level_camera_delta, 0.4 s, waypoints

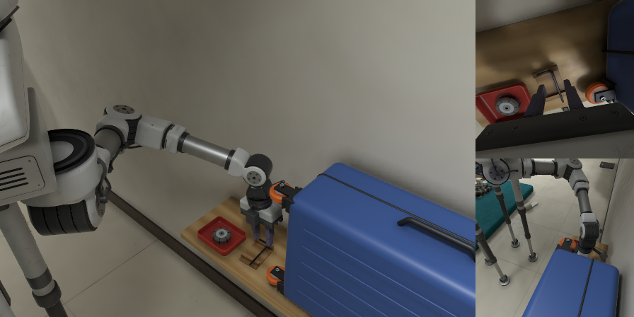R 55 815 790, 8 99 -7, 73 -10 -68, 36. Base. Camera 878, -1 57 82, 100 2 0

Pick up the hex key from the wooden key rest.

R502513500500489499500 B500500500
